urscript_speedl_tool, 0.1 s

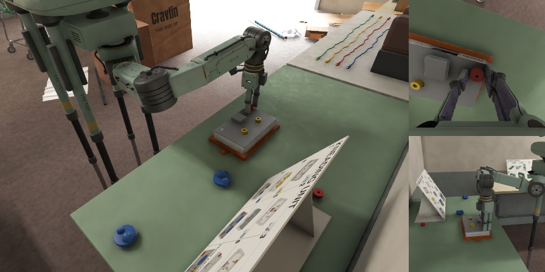R 152 554 800, 0 100 0, 45 0 89, 35. Base. Camera 622, -2 66 75, 100 3 0

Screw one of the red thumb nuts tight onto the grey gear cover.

speedl(in_tool([0.000, 0.000, 0.000, 0.00, 0.00, -1.98]), a=5)
rq_move(180)
set_base([0.000, 0.000, 0.00])
